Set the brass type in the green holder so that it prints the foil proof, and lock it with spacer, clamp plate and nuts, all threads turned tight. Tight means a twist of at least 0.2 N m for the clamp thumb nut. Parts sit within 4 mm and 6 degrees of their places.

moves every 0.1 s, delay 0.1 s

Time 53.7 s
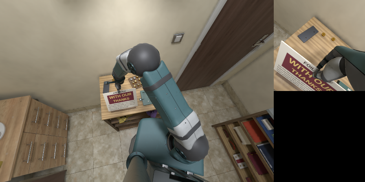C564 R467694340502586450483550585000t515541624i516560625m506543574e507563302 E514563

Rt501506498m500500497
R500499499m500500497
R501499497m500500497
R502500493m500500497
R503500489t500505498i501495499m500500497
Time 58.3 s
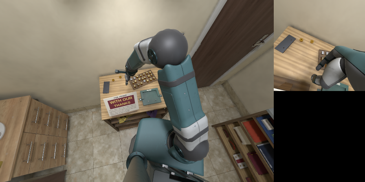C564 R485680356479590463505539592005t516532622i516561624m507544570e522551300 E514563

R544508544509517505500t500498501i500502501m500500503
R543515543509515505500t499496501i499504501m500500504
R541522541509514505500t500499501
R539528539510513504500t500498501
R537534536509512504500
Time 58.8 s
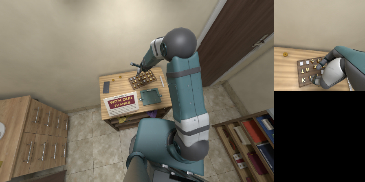C564 R506687379463592485529527592011t515528624i515565625m507543574e533557311 E514563

R536539534509511504500
R534541534509510503500
R534542533509510503500
R533541532509509503500
R531539530508508503500
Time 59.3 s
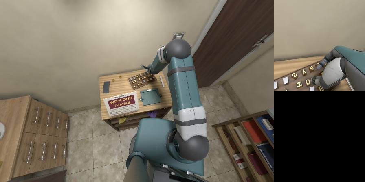C564 R523707397456590507545516588012t515527625i515566625m507543574e540577325 E514563

R527534526507507502500
R522528521506506502500
R517521516505504501500
R513515511504503500500
R507508506
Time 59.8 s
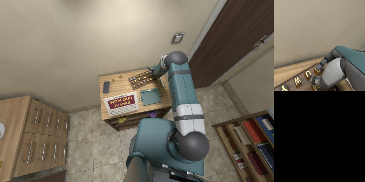C564 R534722410455587521554508584012t515527625i515566625m507543574e547597331 E514563

hold
R501500500501500500500
hold
hold
R502503506
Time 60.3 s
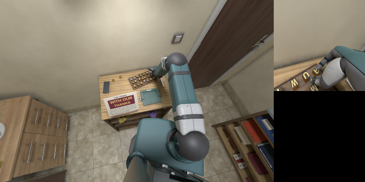C564 R535723411455586523555507584012t515527625i515566625m507543574e548600332 E514563

R504507510500501500500
R504511508
R502512505
R501511502
R500508501
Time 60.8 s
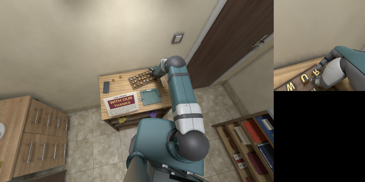C564 R536728414455586523555507583012t515527625i515566625m507543574e548605332 E514563

hold
hold
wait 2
Rt500506500i500496501
hold
Rt500506500i501495500
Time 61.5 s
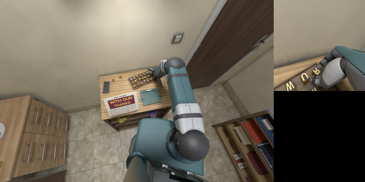C564 R536729414455586523555507583011t515528625i515565625m507543574e548607333 E514563

Rt500505500i501492500
Rt500502499i501495499
Rt501506498i501492498m500500498
Rt501510497i502490496m500500497
Rt501511497
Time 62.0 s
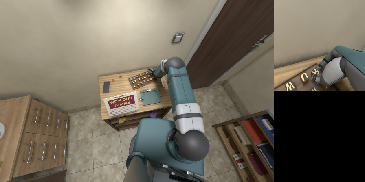C564 R536729414455586523555507583005t515532625i516560626m507543574e548607333 E514563

R500497500t501511497i501490497m500500497
R500491499m500500497
R500484496t502511497m500500497
R500478489
R500479475m500500497
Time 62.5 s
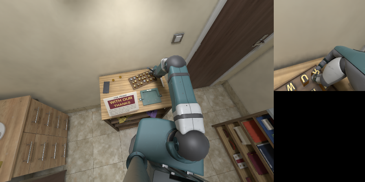C564 R536726414455586523555507583004t515533624i515560626m507544569e548604332 E514563

R500487456
R499495443501499500500
R498498436t502510497m500500497
R498499434501499500500
R498501433
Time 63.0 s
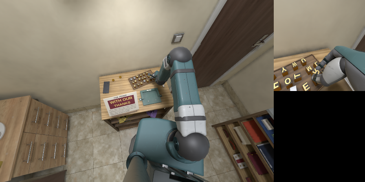C564 R536720394455586524555505583003t515533624i515560626m507544567e548589330 E514563

R497503434501499500500m500501498
R497505433
R498506437501499500500
R498506444
R498509456500499500500
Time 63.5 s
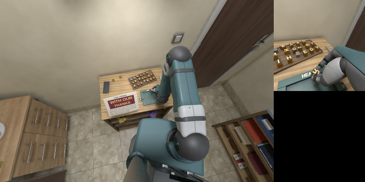C564 R536721356454585525553504585004t515534624i515560626m507545563e547589330 E514563

R498513469
R498514482
R499512492
R499508499498497497500
R498504502496491492500
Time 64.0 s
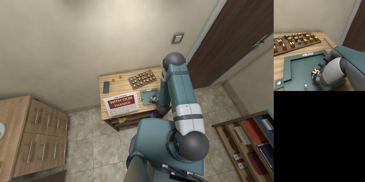C564 R536726341454585525552504585004t515534624i515560626m507545563e545600332 E514563

R498501503494486488500
R498501503493483485500
R497501503493481484500
R497500502494479484500
R497500502496478484500
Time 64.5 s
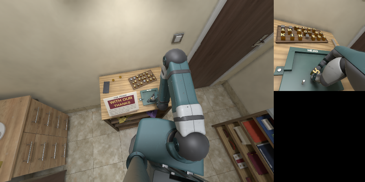C564 R535728341470595507531503595004t517533624i515560626m507545563e544592330 E514563

R497501501497478485500
R497501500499477485500
R497501500500477485500
R497501500501477485500
R497501499502477486500
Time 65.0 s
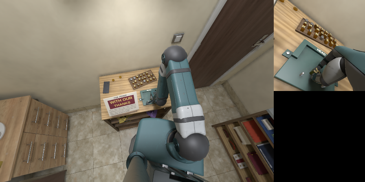C564 R535728341497600497491503600004t517534624i515560626m507545563e541587329 E514563

R497501499504476486500
R497501498505477486500
R497502498506477486500
R498502497508478486500
R498502497509479486500
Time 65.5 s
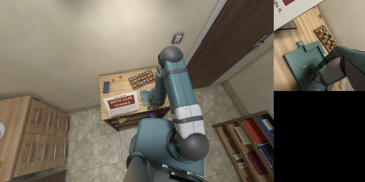C564 R535728341523597509452503588004t517534624i515560626m507545563e537588328 E514563

R499502497509481488500
R499502498509484489500
R500502498509487491500
R501502499506491494500
R501501499503496497500
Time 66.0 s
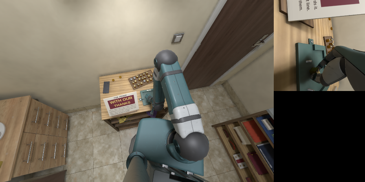C564 R535728341536587534427503569004t516534624i515560626m507545563e534594329 E514563

hold
R500501500
hold
Rt500505499i501495499
R500500500t501500500i500500501
Rt500498500i500502500
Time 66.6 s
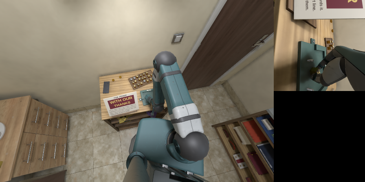C564 R535728341537585537425504566004t516533624i515561626m507545563e533595329 E514563

R501499501t500496500i499504499
R501498501498504503500t500490500i500511499m500500502
R501497502493510507500t499489500i499511499m500497504
R501497503489517512500t499494500i500506500m500499507
R502496504488523516500
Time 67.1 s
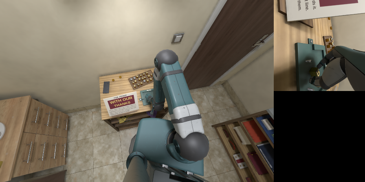C564 R535727341534590528432503573019t516523625i515571626m507543566e534593329 E514563

R503496504488527518500m499500506
R503497503490528518500i500499500m499500505
R503497502493529519500m500500502
R504497501495530519500m500501502
R504498500497530519500
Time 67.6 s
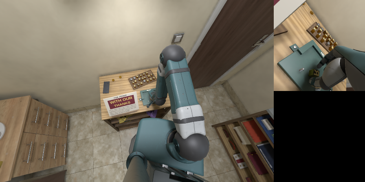C564 R535726341508600500475502597019t515523624i515571626m506543573e539586328 E514563

R504500500499530519500
R504502499501529520500
R504503498503528520500
R504503497506528521500
R504504497509526522500
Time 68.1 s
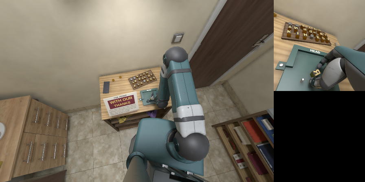C564 R535726341475597503522502597019t515523624i515571626m506544574e543589330 E514563

R504504497511524521500
R503505497512521521500
R503504496513517520500
R502504497512513516500
R502503498509508511500
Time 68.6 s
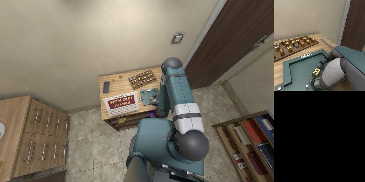C564 R536728341447575539561502579019t515523624i515571626m506544574e546608332 E514563

R501501499
hold
R500500500500500500500
hold
Rt500505500i500493500
R499500498
Rt500505500i500493500
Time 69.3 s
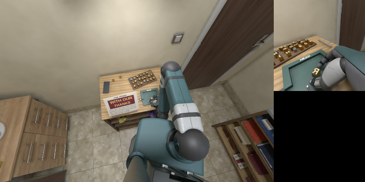C564 R536728341444569546565502576018t515524624i515570626m506544574e546615332 E514563

Rt500505500i501493500
Rt500504500i500499500
Rt500501500i501497499
Rt500504499i501493498m500500499
Rt500508498i501489497m500500497
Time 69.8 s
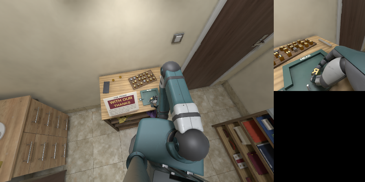C564 R536728340444569546565502576010t515529625i515564626m506544574e546615332 E514563

R500500500498498497500t500509497
R499500501493494491500t501511497i502489497m500500497
R498500502490490487500i502490497m500500497
R498500503489487484500t500510498m500500497
R498499503489485483500m500500497
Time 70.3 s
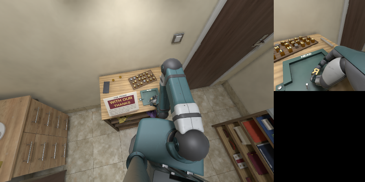C564 R536728340449578536559501581009t516529624i516562626m506544570e545608333 E514563

R498499503490483483500
R498500502492482483500m500500497
R497500502493481484500
R497500502494480484500
R497500502496479484500m500500497
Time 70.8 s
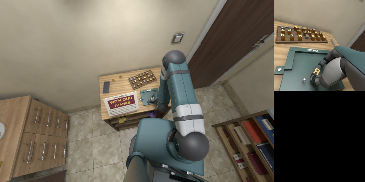C564 R535728341469595509531501595009t516529625i516561625m506544566e544594331 E514563

R497500501498478484500
R496501501499478485500
R497501500500479486500
R497501500501480487500
R498501500501482488500
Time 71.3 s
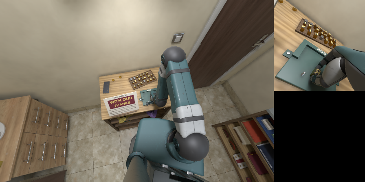C564 R535728341496600498493501600009t516529625i516561625m507544563e541589329 E514563

R499501500501485490500
R499501500502490494500
hold
R500501500
R500501500500500500500
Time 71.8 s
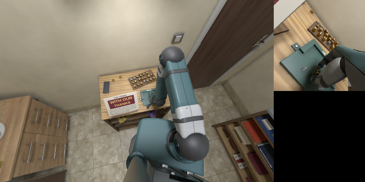C564 R535728341511599502471502596009t516529625i516561625m507544563e539588329 E514563

hold
hold
R496499502500501501500
R491498504499501502500
R482499508499501504500t502510497m500501499
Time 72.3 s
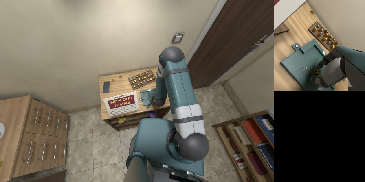C564 R534728341510599501470502596009t515529625i516561625m507544563e538588329 E514563

R476499511499501505500
R477499516499501504500
R482499519499500503500
R486500518
R489500516500500501500
